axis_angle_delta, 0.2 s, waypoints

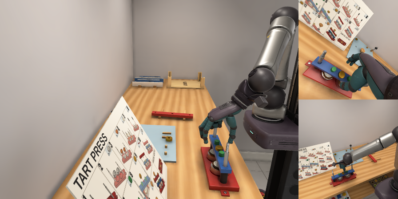R 368 353 112, 0 0 -100, 100 -2 0, 66, tips 15 6 124, 24 87 126, 7 87 125, -10 40 60, -22 40 55. Base. Camera 540 1051 488, 8 -94 -32, -100 -9 0

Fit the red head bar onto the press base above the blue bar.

position: 3.6 -2.5 2.1; rotation: -0.01 0.00 -1.00 7.4; gripper: 7.0; thumb: 0.0 -0.2 0.0; index: 0.0 0.2 0.0; middle: 0.0 0.2 0.0; ring: 0.0 0.0 0.3; little: 0.1 -0.1 0.3
base: 0.0 0.0 0.0
